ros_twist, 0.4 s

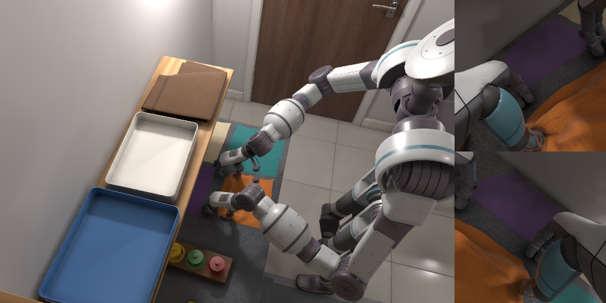R 576 -34 20, 1 0 -100, 100 8 1, 43, tips 21 26 153, 30 90 154, 6 90 154. L 566 157 21, 1 0 -100, -100 5 -1, 58, tips 21 -19 153, 30 -98 154, 6 -97 155. Base. Camera 420 898 1522, 10 -57 -82, -97 -23 4

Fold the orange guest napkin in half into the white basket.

right_twist: {linear: {x: 0.000, y: 0.000, z: 0.007}, angular: {x: 0.00, y: 0.00, z: 0.00}}
right_gripper: {position: 0.042}
right_thumb: {thumb_x: 0.002, thumb_y: -0.001, thumb_z: 0.002}
right_index: {index_x: 0.000, index_y: 0.000, index_z: 0.000}
right_middle: {middle_x: 0.000, middle_y: 0.000, middle_z: 0.000}
left_twist: {linear: {x: -0.001, y: 0.000, z: 0.005}, angular: {x: 0.00, y: 0.00, z: 0.00}}
left_gripper: {position: 0.055}
left_thumb: {thumb_x: 0.000, thumb_y: 0.000, thumb_z: 0.000}
left_index: {index_x: 0.000, index_y: 0.000, index_z: 0.000}
left_middle: {middle_x: 0.000, middle_y: 0.000, middle_z: 0.000}
cmd_vel: {linear: {x: 0.000, y: 0.000}, angular: {z: 0.000}}
